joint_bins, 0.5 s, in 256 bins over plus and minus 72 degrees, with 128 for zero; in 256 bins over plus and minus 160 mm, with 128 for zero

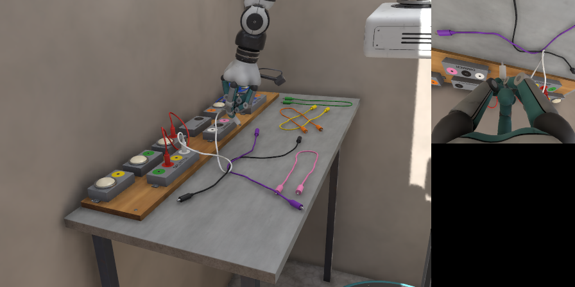R joints -13 37 128 -5 0 -33, 496 99 122, 24 5 -97, 60 78 19, 20, tips 0 22 113, -5 5 130, 4 9 144, 15 -17 86, -10 -1 145. Torso joints 884. Base. Camera 79 1074 473, 41 -83 -38, -91 -42 -5

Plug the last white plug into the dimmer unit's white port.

135 138 137 146 62 123 30 128 128 128 128 128 128 128 128 128 128 128 128 128 128 128 128 128 128 128
